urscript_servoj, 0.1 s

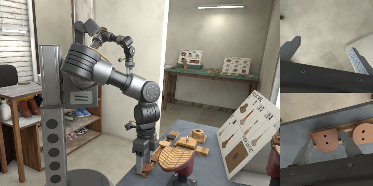R joints 25 112 -47 112 -64 11 146, 257 -641 825, 0 0 -100, 70 72 0, 63. L joints -32 135 40 116 -71 32 149, 446 384 988, 0 0 -100, 0 100 0, 110. Torso joints 602. Base. Camera 25 -1283 1281, 29 92 -25, 96 -29 4
servoj([0.4326, 1.9500, -0.8207, 1.9601, -1.1128, 0.1842, 2.5446]) # right
rq_move(110) # right
servoj([-0.5628, 2.3512, 0.6919, 2.0214, -1.2317, 0.5515, 2.5924]) # left
rq_move(0) # left
set_torso([0.602])
set_base([0.000, 0.000, 0.0000])

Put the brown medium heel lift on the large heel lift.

servoj([0.4319, 1.9499, -0.8183, 1.9578, -1.1148, 0.1863, 2.5431]) # right
rq_move(166) # right
set_base([0.000, 0.000, 0.0004])
